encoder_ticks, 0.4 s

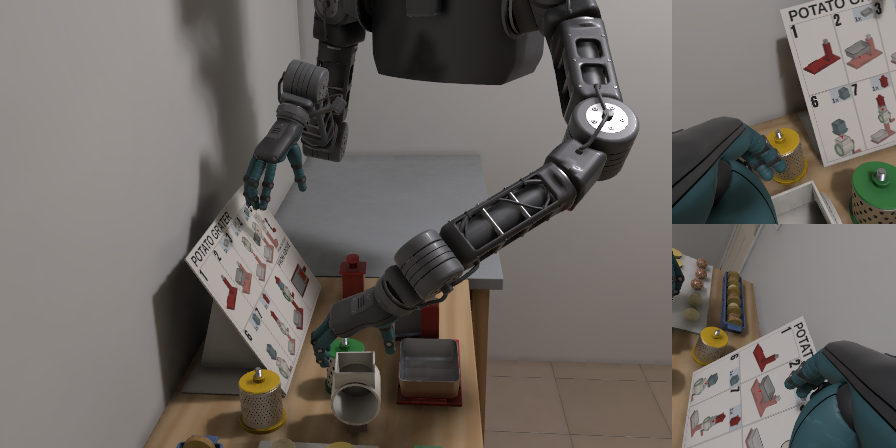R joints -3 13 -25 138 -7 -96 27, 400 -133 295, 0 0 -100, 100 0 0, 96, tips 15 -12 123, 21 106 124, 4 106 125, -13 107 122. L joints 49 34 -65 60 103 -56 -43, 577 172 152, -28 -20 -94, -58 81 0, 84, tips 15 3 125, 21 -96 126, 4 -96 125, -12 -97 122. Torso joints 592. Base. Camera 1344 772 749, -72 -59 -37, -62 78 -5
2012,2201,1759,3615,1969,954,2355,96,15,-12,123,21,106,124,4,106,125,-13,107,122,2611,2439,1308,2736,3217,1411,1555,84,15,3,125,21,-96,126,4,-96,125,-12,-97,122,592,0,0,2048

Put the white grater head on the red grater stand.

2012,2200,1759,3615,1969,954,2355,96,15,-12,123,21,106,124,4,106,125,-13,107,122,2583,2416,1310,2707,3212,1434,1534,84,15,3,125,21,-96,126,4,-97,125,-13,-97,122,592,0,0,2048
